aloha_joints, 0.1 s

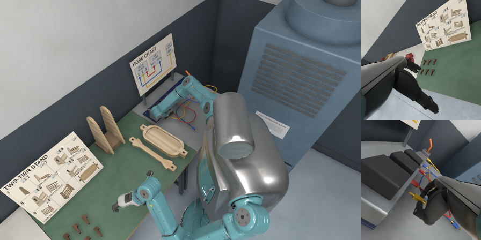R joints 28 72 -68 80 53 -85 158, 230 -617 34, -2 -10 -99, -74 -67 9, 0, tips 18 36 106, 19 58 107, 7 45 63. L joints 45 8 -41 113 11 -112 45, 469 62 286, 0 0 -100, -100 0 0, 96, tips 15 12 123, 21 -106 124, 4 -106 125. Torso joints 458. Base. Camera 294 417 1315, -9 -61 -79, -99 15 0
[0.790, 0.139, -0.721, 1.967, 0.187, -1.949, 0.785, 1.00, 0.015, 0.012, 0.123, 0.021, -0.106, 0.124, 0.004, -0.106, 0.125, 0.493, 1.258, -1.180, 1.395, 0.928, -1.478, 2.759, 0.00, 0.018, 0.036, 0.106, 0.019, 0.058, 0.107, 0.007, 0.045, 0.063, 0.458, 0.000, 0.000, 0.000]

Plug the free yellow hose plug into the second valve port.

[0.789, 0.139, -0.721, 1.967, 0.187, -1.949, 0.785, 1.00, 0.015, 0.012, 0.123, 0.021, -0.106, 0.124, 0.004, -0.106, 0.125, 0.500, 1.234, -1.178, 1.346, 0.917, -1.465, 2.737, 0.00, 0.021, 0.055, 0.092, 0.022, 0.040, 0.096, 0.007, 0.045, 0.063, 0.458, 0.000, 0.000, 0.000]
